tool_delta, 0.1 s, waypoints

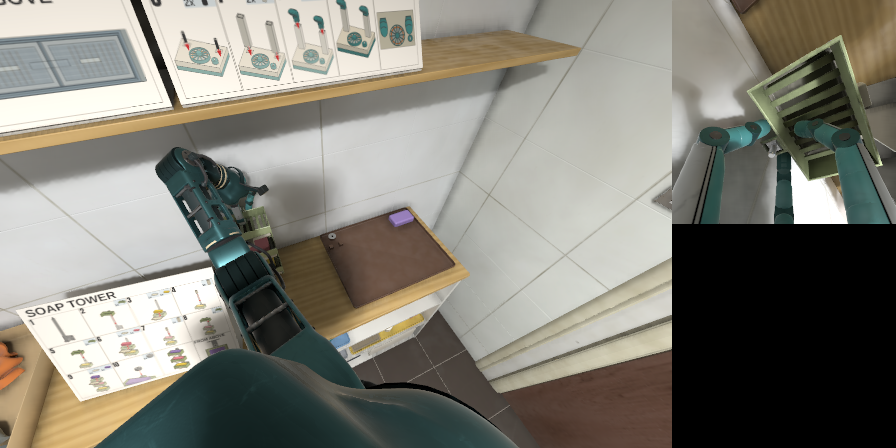R -279 509 488, -6 99 15, -59 9 -80, 37, tips 0 -27 152, 20 12 152, -26 15 152. Base. Head 45 49. Camera 1603, 0 75 66, 100 0 0

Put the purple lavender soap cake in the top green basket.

R500500500499501501501t500501500i502501500m501499500 B500500500 E501500
